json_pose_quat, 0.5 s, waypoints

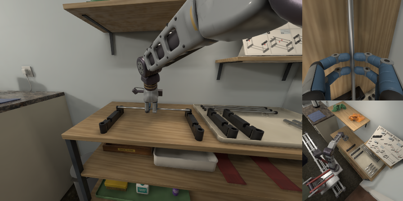R 839 257 53, 43 0 -91, 91 0 43, 7, tips 18 -12 129, 18 10 129, -18 11 130, -18 -12 130. Base. Head 7 18. Camera 327 201 271, 94 11 -31, 12 -99 0
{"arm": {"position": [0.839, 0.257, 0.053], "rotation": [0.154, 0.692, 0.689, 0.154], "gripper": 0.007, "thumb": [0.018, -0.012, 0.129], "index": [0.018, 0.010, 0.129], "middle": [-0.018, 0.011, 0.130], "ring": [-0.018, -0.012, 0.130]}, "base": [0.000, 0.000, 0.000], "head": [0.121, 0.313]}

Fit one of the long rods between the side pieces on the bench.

{"arm": {"position": [0.839, 0.256, 0.039], "rotation": [0.154, 0.691, 0.690, 0.155], "gripper": 0.000, "thumb": [0.018, -0.007, 0.126], "index": [0.018, 0.004, 0.126], "middle": [-0.018, 0.002, 0.125], "ring": [-0.018, -0.001, 0.123]}, "head": [0.118, 0.313]}
